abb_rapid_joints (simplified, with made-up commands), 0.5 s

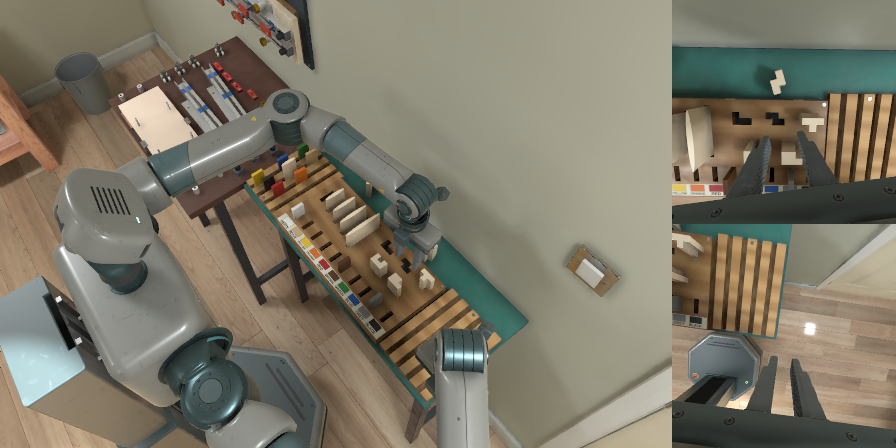R joints 94 82 -81 130 -81 99 -131, 407 -433 167, 0 0 -100, -1 -100 0, 21. L joints 93 -2 -95 79 -86 86 -90, 587 -134 90, 0 0 -100, 16 -99 0, 42. Torso joints 722. Base. Camera 144 -550 1200, 28 46 -84, 80 -60 -6
T_ROB_R: MoveAbsJ [94.0,82.0,-81.0,130.3,-81.4,99.3,-130.6], v10, fine, tool0;
T_ROB_R: g_MoveTo 20.7;
T_ROB_L: MoveAbsJ [92.7,-1.6,-94.8,79.2,-86.4,85.5,-90.5], v10, fine, tool0;
T_ROB_L: g_MoveTo 41.9;
Set_torso [721.7];
Set_base [0.0,0.0,0.0];

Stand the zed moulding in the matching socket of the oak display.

T_ROB_L: MoveAbsJ [91.5,-4.5,-95.1,62.1,-86.5,85.7,-97.9], v150, fine, tool0;
Set_base [-0.1,-0.1,0.0];
